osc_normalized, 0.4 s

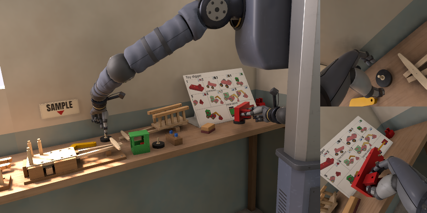R 403 -23 94, 61 75 -26, 77 -64 -3, 24, tips 15 26 124, 23 65 125, 7 65 125, -10 43 56, -22 42 51. L 466 653 62, 0 0 -100, -97 -26 0, 74, tips 15 -2 124, 23 -91 125, 6 -92 125, -10 -41 66, -21 -39 60. Base. Camera -732 455 443, 97 -6 -24, -8 -99 -7

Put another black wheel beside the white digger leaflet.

[0.000, 0.000, 0.000, 0.000, 0.000, 0.000, 0.83, 0.000, 0.000, 0.000, 0.000, 0.000, 0.000, 0.000, 0.000, 0.000, 0.000, 0.000, 0.000, 0.000, 0.000, 0.000, -0.014, 0.006, -0.230, 0.000, 0.000, 0.000, -0.54, 0.000, 0.000, 0.000, 0.000, 0.000, 0.000, 0.000, 0.000, 0.000, 0.000, 0.000, 0.000, 0.000, 0.000, 0.000, 0.000, 0.000, 0.000]
